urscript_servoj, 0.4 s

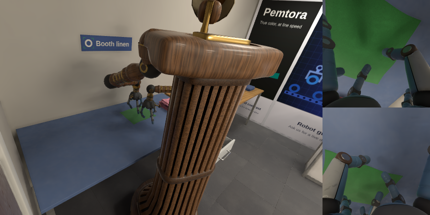R joints 22 53 -99 96 52 -86 -14, 548 57 870, 0 0 -100, -3 100 0, 48, tips 0 -34 179, 146 0 157, 0 33 179, -145 0 159. L joints 31 61 -96 73 63 -77 -41, 742 138 868, 0 0 -100, -3 100 0, 48, tips 0 34 179, 137 0 165, 0 -34 179, -146 0 158. Torso joints 505. Base. Camera -731 535 1703, 80 -38 -47, -36 -92 14
servoj([0.3920, 0.9256, -1.7307, 1.6681, 0.9096, -1.4974, -0.2472]) # right
rq_move(193) # right
set_thumb([0.000, -0.034, 0.179]) # right
set_index([0.146, 0.000, 0.157]) # right
set_middle([0.000, 0.033, 0.179]) # right
set_ring([-0.145, 0.000, 0.159]) # right
servoj([0.5344, 1.0689, -1.6692, 1.2777, 1.1019, -1.3428, -0.7131]) # left
rq_move(193) # left
set_thumb([0.000, 0.034, 0.179]) # left
set_index([0.137, 0.000, 0.165]) # left
set_middle([0.000, -0.034, 0.179]) # left
set_ring([-0.146, 0.000, 0.158]) # left
set_torso([0.505])
set_base([0.000, 0.000, 0.0000])

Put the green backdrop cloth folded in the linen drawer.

servoj([0.3809, 0.9288, -1.7195, 1.6434, 0.9162, -1.4910, -0.2632]) # right
rq_move(192) # right
set_index([0.146, 0.000, 0.158]) # right
set_middle([0.000, 0.034, 0.179]) # right
set_ring([-0.147, 0.000, 0.157]) # right
servoj([0.5203, 1.0705, -1.6604, 1.2506, 1.1080, -1.3391, -0.7285]) # left
set_index([0.142, 0.000, 0.160]) # left
set_middle([0.000, -0.033, 0.179]) # left
set_base([0.000, 0.000, -0.0001])
